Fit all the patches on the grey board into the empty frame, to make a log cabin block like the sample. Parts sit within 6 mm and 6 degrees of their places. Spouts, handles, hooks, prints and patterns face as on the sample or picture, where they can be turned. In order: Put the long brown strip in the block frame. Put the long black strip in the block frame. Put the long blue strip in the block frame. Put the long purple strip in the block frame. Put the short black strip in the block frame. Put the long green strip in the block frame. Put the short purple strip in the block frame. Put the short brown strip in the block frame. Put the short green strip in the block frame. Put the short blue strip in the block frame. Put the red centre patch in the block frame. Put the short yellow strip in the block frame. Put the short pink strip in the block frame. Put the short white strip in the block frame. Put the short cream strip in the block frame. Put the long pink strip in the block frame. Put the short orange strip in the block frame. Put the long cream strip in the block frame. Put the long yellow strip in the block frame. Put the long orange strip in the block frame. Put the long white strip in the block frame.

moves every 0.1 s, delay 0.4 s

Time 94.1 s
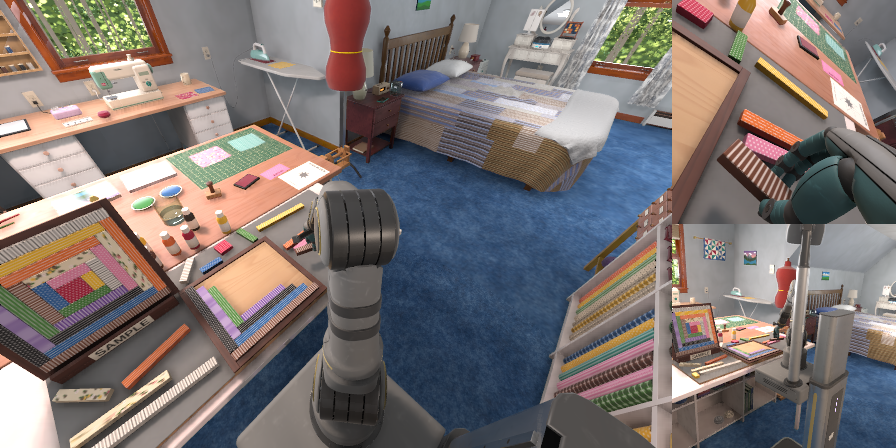C544 R479650381504599487467513593018t512524604i520554605m505555605e502554303

R459500484495522500500
R462501479495522501500
R464502474494523501500
R466502469494522501500
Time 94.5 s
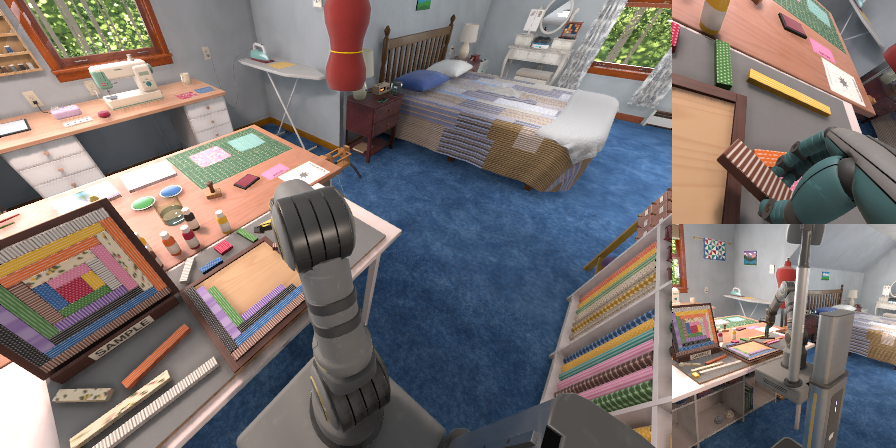C544 R463650381501598480494520598018t512524604i520554605m505555605e491556304

R468502464494522502500
R470503459494522502500
R472504455494522503500
R475504454495522503500
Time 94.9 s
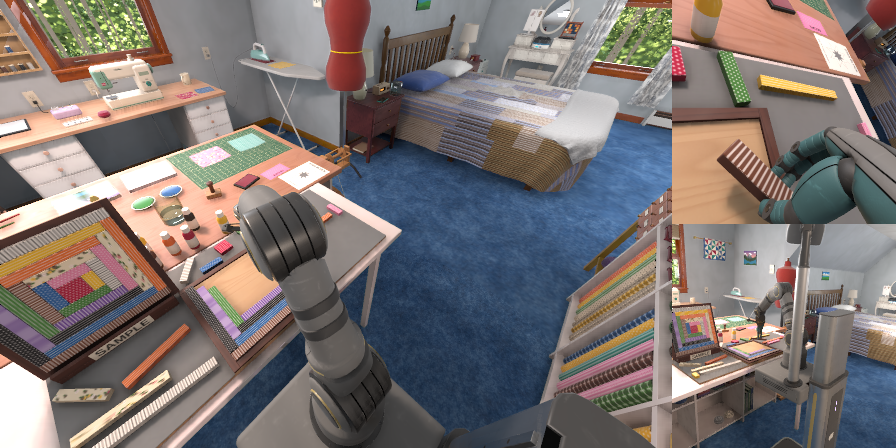C544 R448650372494596474521527594018t512524604i520554605m505555605e484558302

R479504456495522503500
R484505463496519503500
R489506472496515503500
R494504485
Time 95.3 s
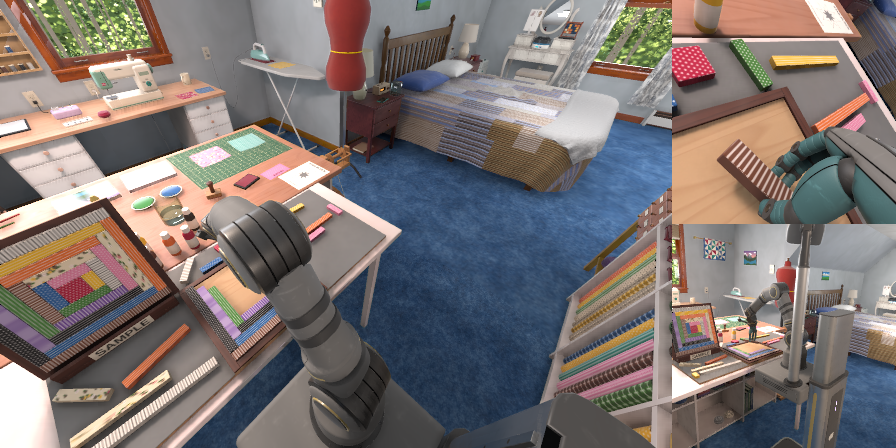C544 R437651357484594470545534582018t512524604i520554605m505555605e481558297

R498502495
hold
R501500500500500500500
hold
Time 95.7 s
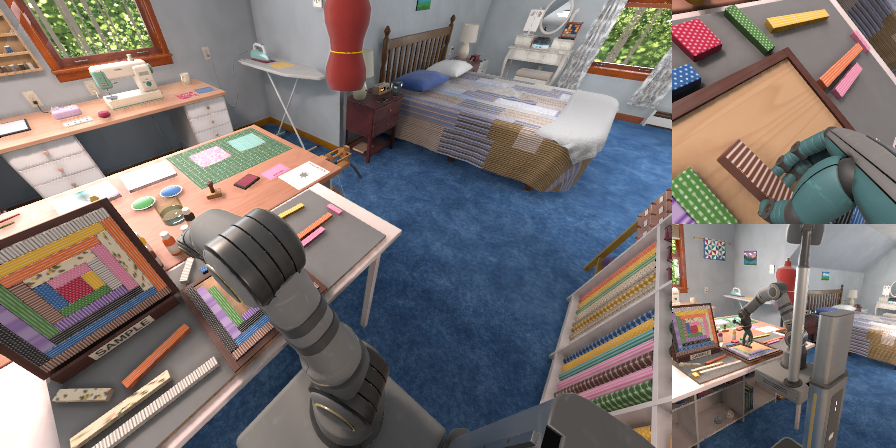C544 R431653344474592471561539569018t512524604i520554605m505555605e480557294

hold
hold
hold
hold
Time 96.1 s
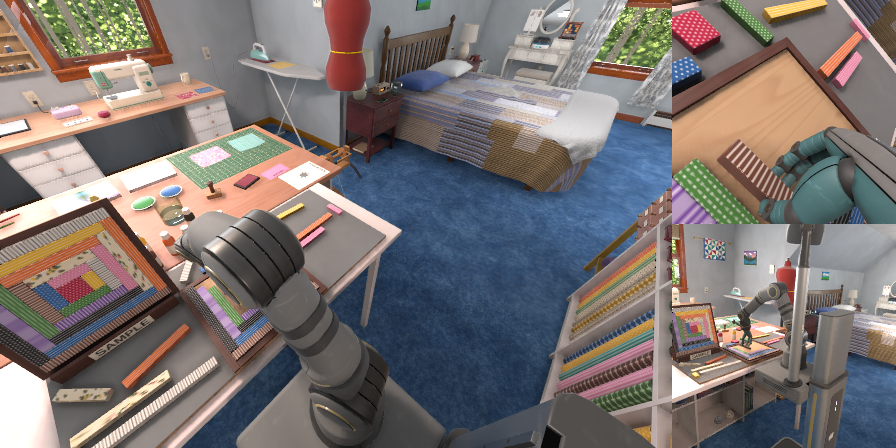C544 R431653343473592471562540568018t512524604i520554605m505555605e480557294

R501500501
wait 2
R500508501499502500500
R500516500498504499500
R499517498
R498511495
R500505492
R503502491
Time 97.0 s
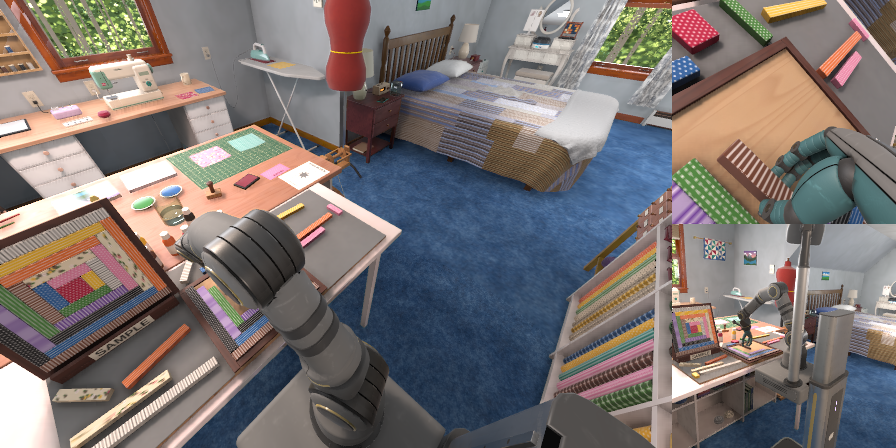C544 R431655343473592471563540567018t512524604i520554605m505555605e478558295

hold
R502500498
hold
hold
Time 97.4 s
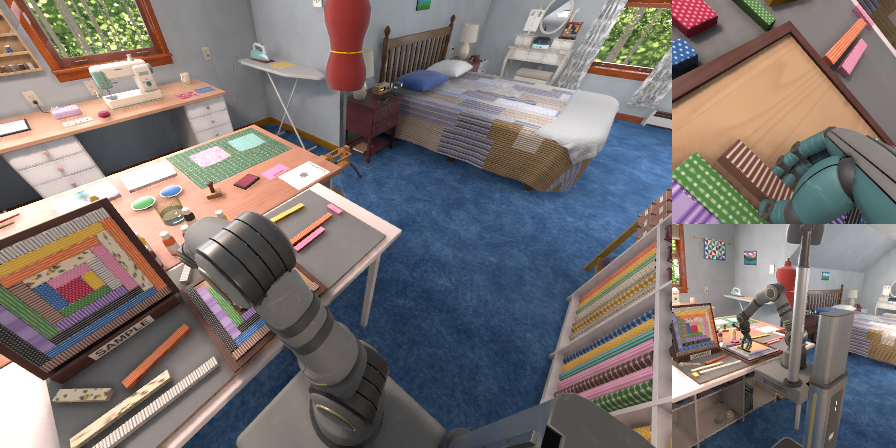C544 R431659341473591470565540565018t512524604i520554605m505555605e477559295

Rt501506499i499496499m500498499
Rt499500500i500499500m500499500
Rt500499500i500501500m500501500
Rt500499500i500502500m500502500
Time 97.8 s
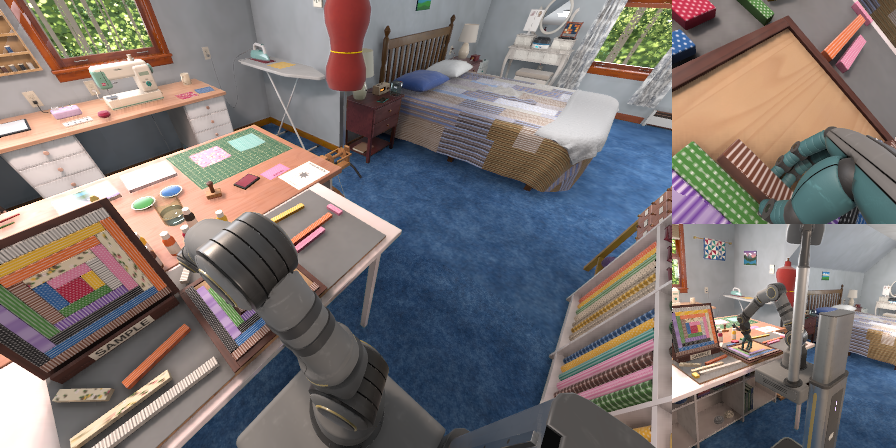C544 R432659340473591470565540565018t512524604i520554605m505555605e477558295

Rt500498500i500503500m500503500
Rt500498500i500503500m500503500
Rt500498500i500504500
hold
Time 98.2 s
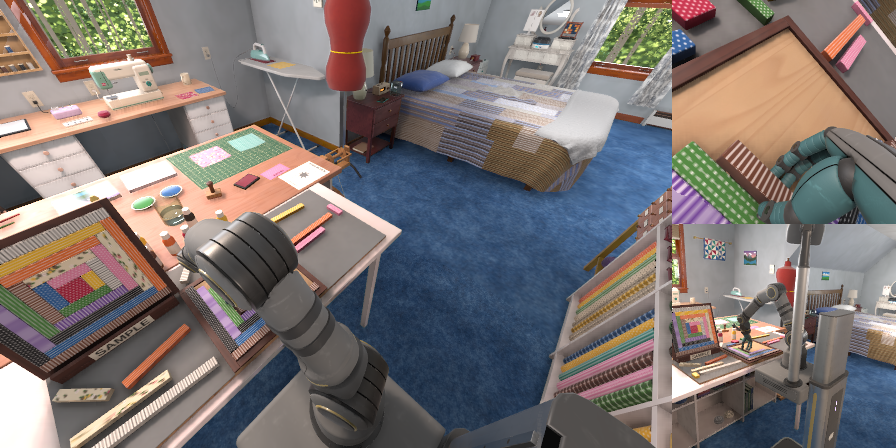C544 R432659340473591470565540565021t512522605i520555605m505556605e477558295

Ri500503500
Ri500503500
R500494501
R500484501
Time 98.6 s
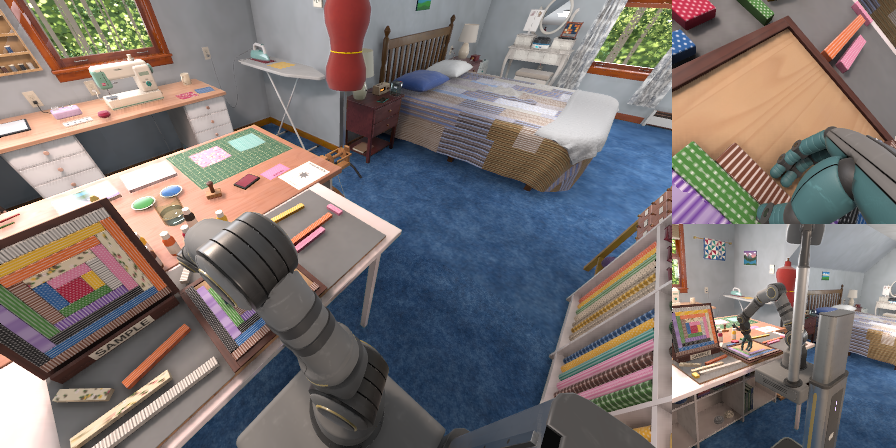C544 R432659340473591470564540565026t512520604i520558605m505559605e477558295

R500478505
R499480512502499498500
R497486524504497496500t501499500m500501500
R495491537506496494500
R494493549508495494500i500499500
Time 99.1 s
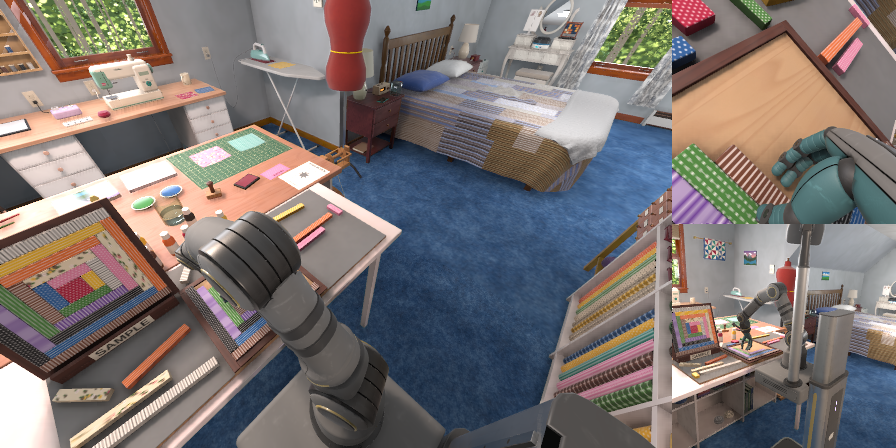C544 R432655340473591470564540565027t512520604i520560605m505559605e479557294

R493495558509496494500
R493496562509496493500
R493498564509495493500
R493500564509495494500
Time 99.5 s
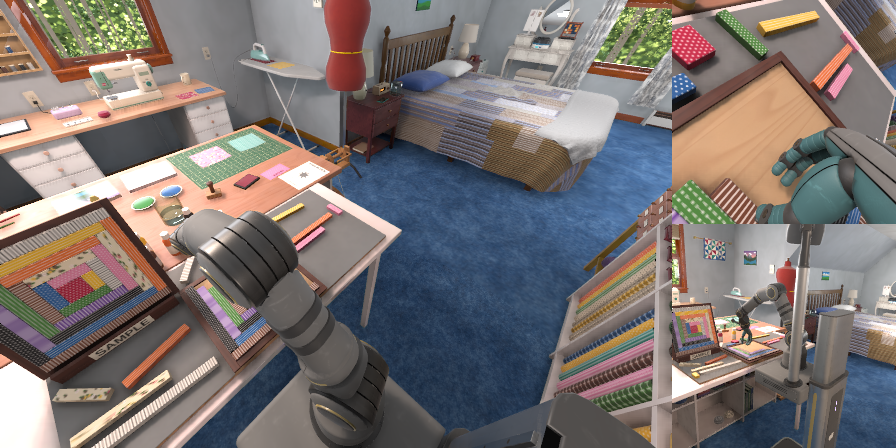C544 R430651352480595475564532570028t513519604i520560605m505560605e476560297

R493502564509495494500
R493504562509495494500
R493505557510495494500
R494509548509496495500
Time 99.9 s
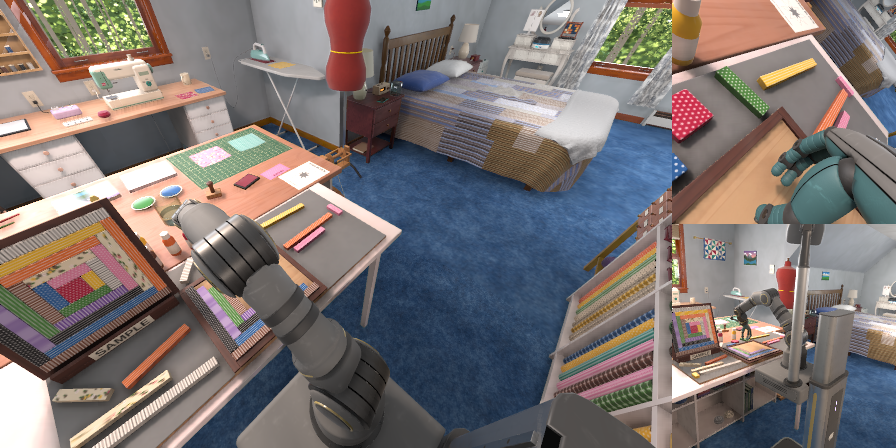C544 R428650375489598485562519576028t513519604i520559605m505560605e467570306

R496514536508496496500
R497515523506497498500
hold
R499503504
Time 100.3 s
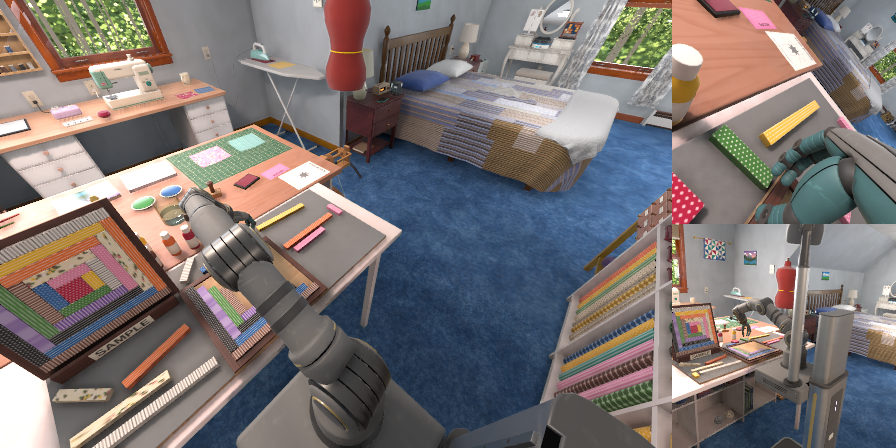C544 R426651396498600495558505581028t513519604i520559605m505560605e462586316

hold
R500500500500500500500
hold
R501503499
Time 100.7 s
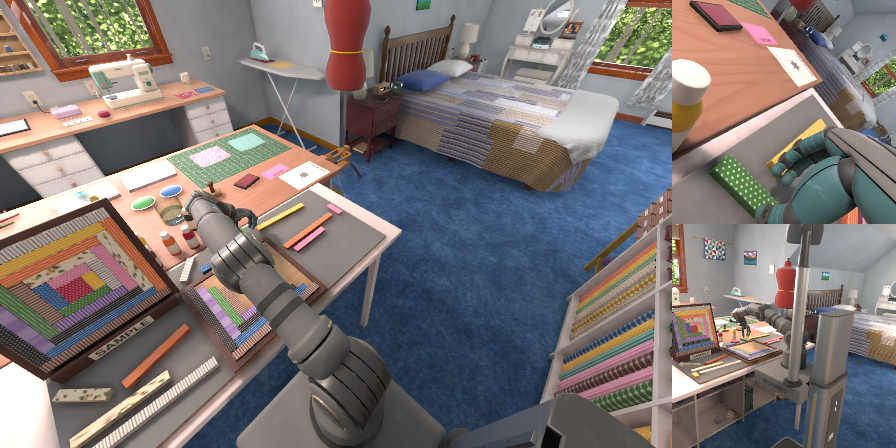C544 R425655402500600500556500583028t513519604i520559605m505560605e461592319

R501508499
R501513499
R500514500500499500500
R500512500
R501509500
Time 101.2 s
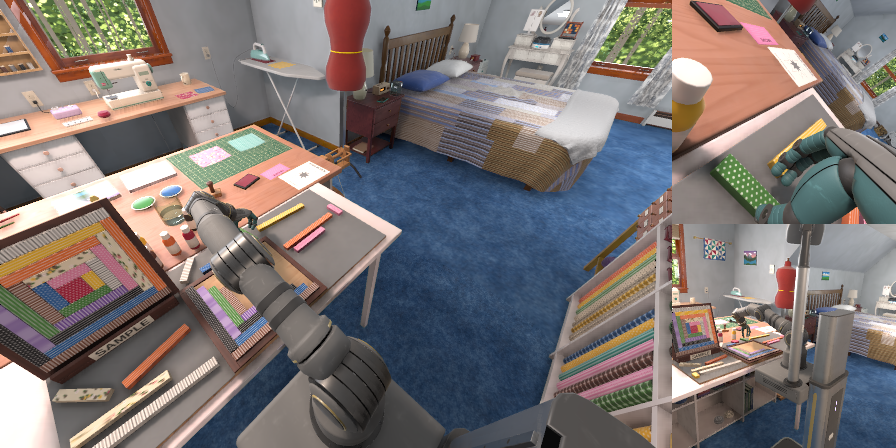C544 R425657402500600500556500583028t513519604i520559605m505560605e461592319

R501506500
hold
hold
hold
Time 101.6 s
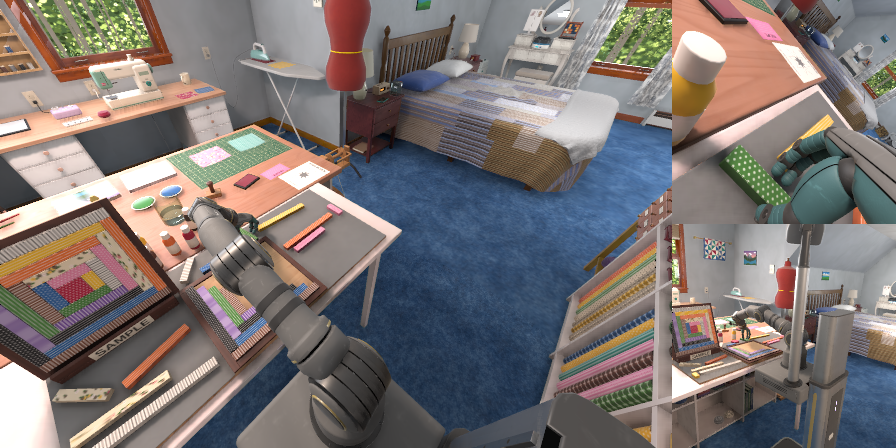C544 R425661402500600500555500583028t513519604i520559605m505560605e460594319

R500500500t500503500i500498500m500498500
Rt500505500i500496500m500496500
R500501500t500505500i500496500m500496500
Rt500505500i500496500m500496500
Rt499500500i500499500m500500501
R501498500t500504499i500499500m500499500
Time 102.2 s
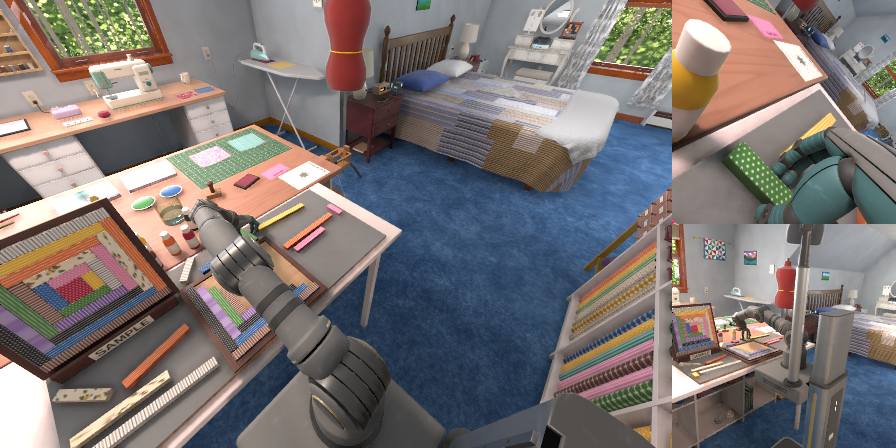C544 R425662402500600500555500583026t513520604i520558605m505559605e460594319

R501489500t501508497i499497499m500497498
R501478500t501510497i499496499m500495498
R502471497499496501500
R504472492498491501500t501509498i500494499m500495499
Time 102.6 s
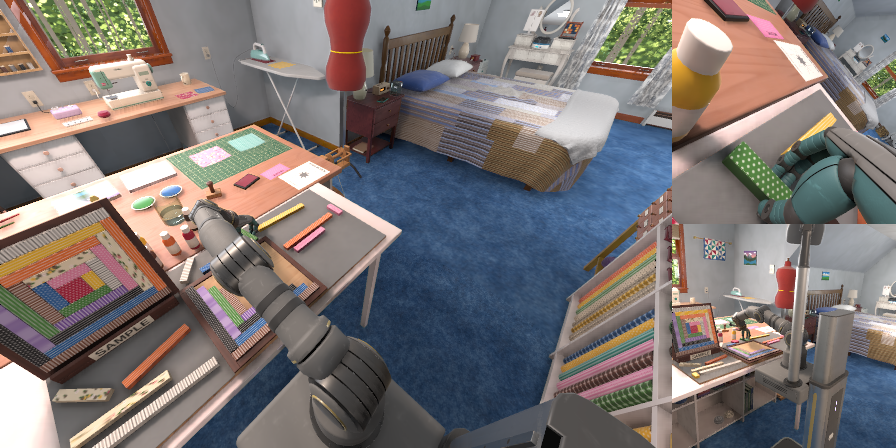C544 R425662402500600500555500583020t513523605i520556605m505556606e460594319

R507480485496485502500
R510489479495481502500e521457486
R513494473494479502500
R514496470493478502500
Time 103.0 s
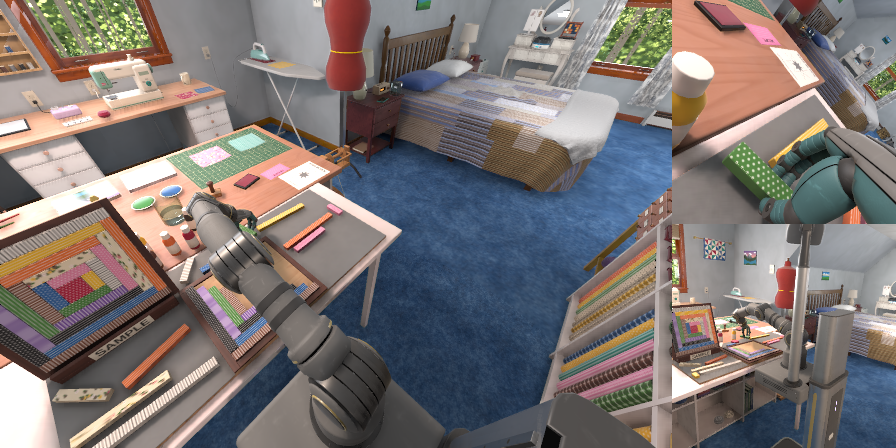C544 R426654401499600499552501586018t513525604i520555605m506556605e462587317

R514496468493478502500
R514497469493478502500
R514497469493478501500
R514498469493478500500
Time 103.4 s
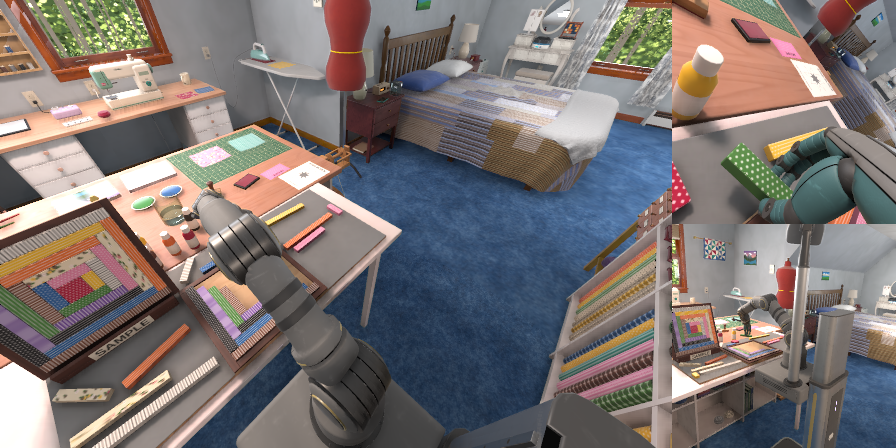C544 R430651392498600492528508596018t513524604i520555605m506555605e470572312

R513499468493478499500
R513500469493479499500
R513500469493479499500
R514501469493478499500
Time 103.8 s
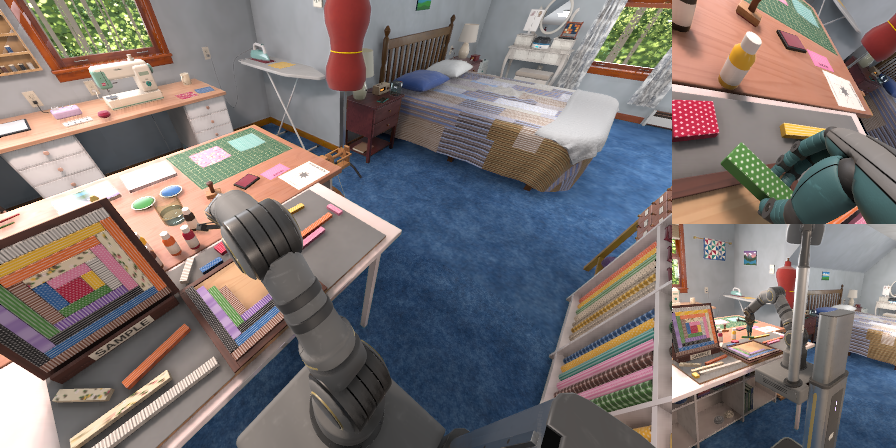C544 R435650380500599483501517599018t513524604i520555605m506555605e480562307

R513502468493478498500
R513503468494478498500
R512503469494478497500
R513503469494478497500
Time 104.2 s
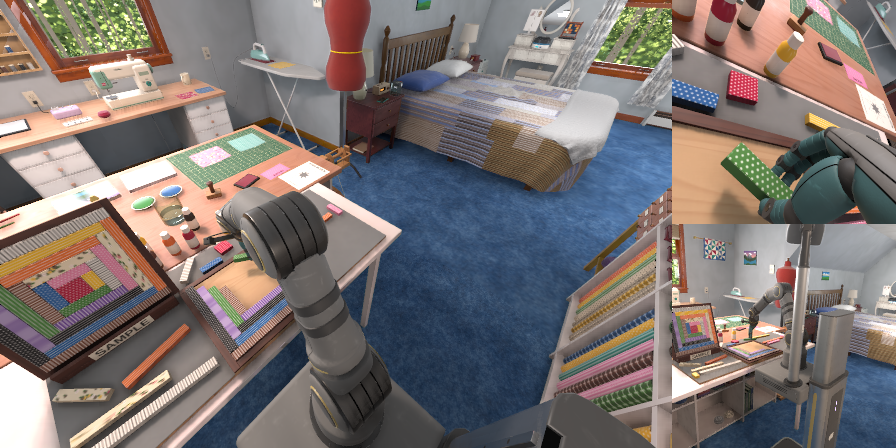C544 R440650368507597477474524593018t513524604i520555605m506555605e488557303

R512503471494478496500
R511504473494479496500
R508505479495482496500
R505507485496486497500
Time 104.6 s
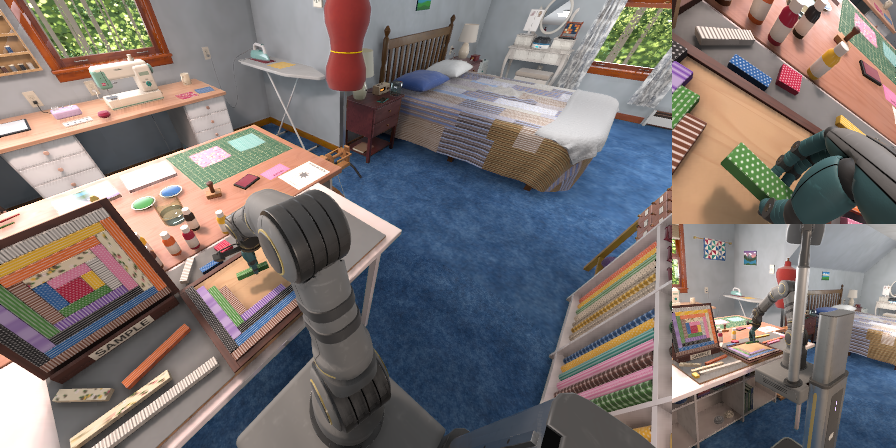C544 R445651356517595473451532581018t513524604i520555605m506555605e494554300

R502505493498491498500
R501503497
hold
hold
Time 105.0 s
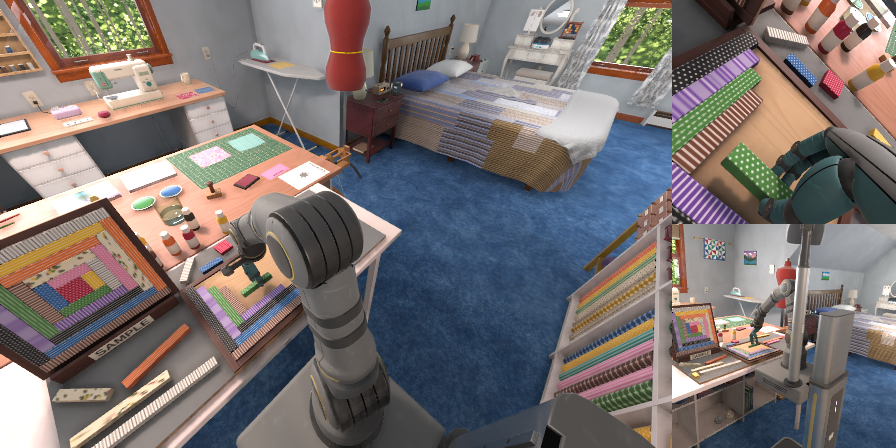C544 R448653348528592473435539565018t513524604i520555605m506555605e496553298

hold
R501508501499501501500
R501515501499502502500
R503516499
R503511496
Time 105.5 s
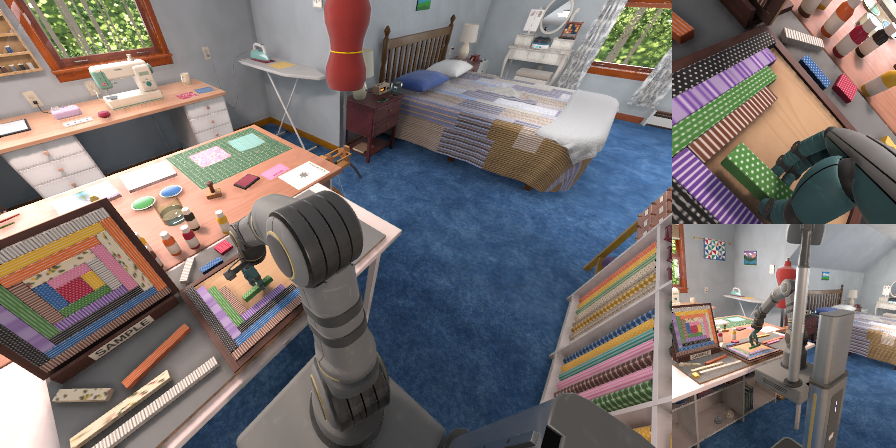C544 R448653347530592473433540562018t513524604i520555605m506555605e496553298

R501505493
R498502491
hold
R499500497
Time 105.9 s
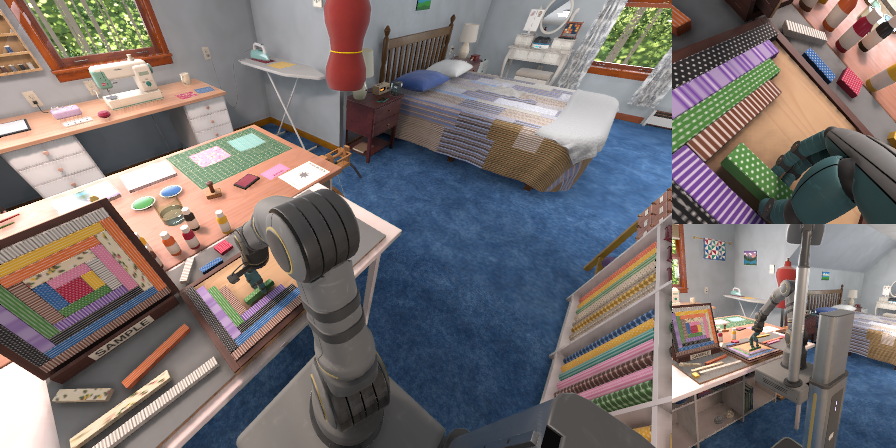C544 R449658346528592472433539563018t513524604i520555605m506555605e495554300

hold
hold
hold
Rt501505499i499497499m500498499
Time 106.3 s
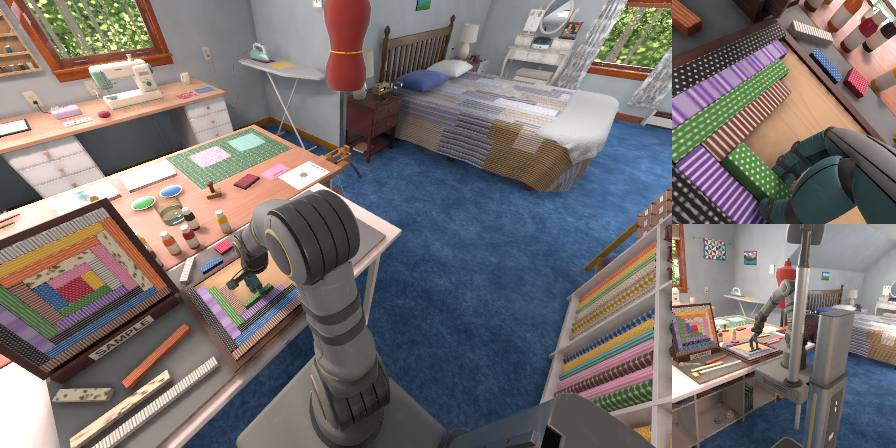C544 R449659344528592472433539563018t513524604i520555605m506555605e495554299

Rt500499500i500499500m500499500
Ri500501500m500501500
Rt500499500i500502500m500502500
Rt500498500i500503500m500503500
Rt500497500i500503500m500503500
hold
Ri500502500
Ri500502500
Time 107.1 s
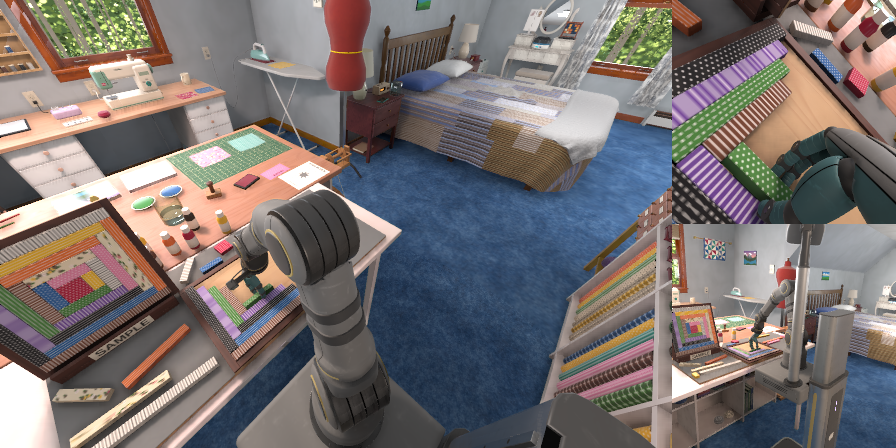C544 R449659344528592472433539563022t513523604i520557606m506557605e495554299

Ri500503500
R500494501
R500484501
R496479503501500501500
R490480507503500503500t500499500i500499500
R479486514505500505500
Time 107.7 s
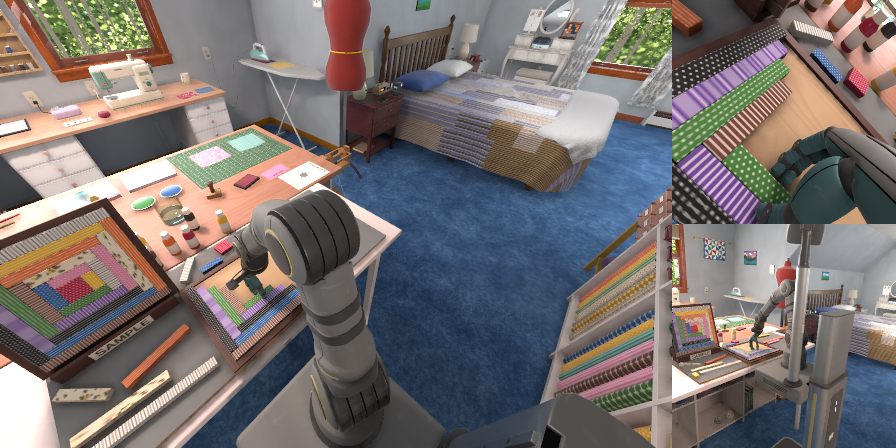C544 R449659344528592472433539563027t513520604i520560605m506560606e495553299

R468491521507500507500
R458494527508499508500i500499500
R451496532508499508500
R447497535509499509500
